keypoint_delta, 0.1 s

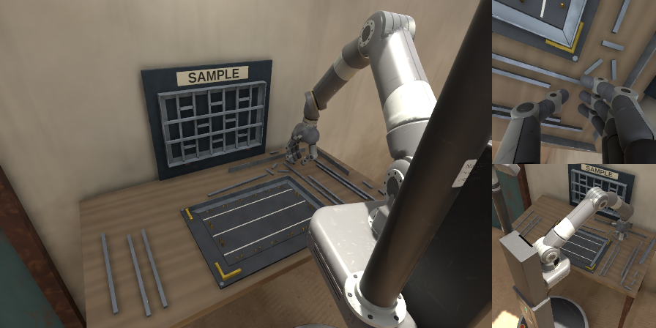R 262 604 1021, -7 100 6, -73 -10 68, 18, tips 0 -22 176, 30 20 178, 0 20 178, -30 19 178. Base. Camera 680, 2 53 85, 100 -3 0

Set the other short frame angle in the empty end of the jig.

R521499515499501494510500515t500500500i500500500m500500500r500500500 B500500500
